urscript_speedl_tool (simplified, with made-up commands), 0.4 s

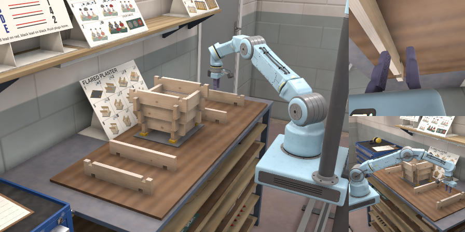R 223 685 2039, 0 100 0, -48 0 -88, 27. Base. Camera 795, 0 39 92, 100 0 0

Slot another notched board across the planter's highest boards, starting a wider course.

speedl(in_tool([-0.002, -0.102, 0.049, 0.00, 0.00, 0.00]), a=5)
rq_move(158)
set_base([0.000, 0.000, 0.000])
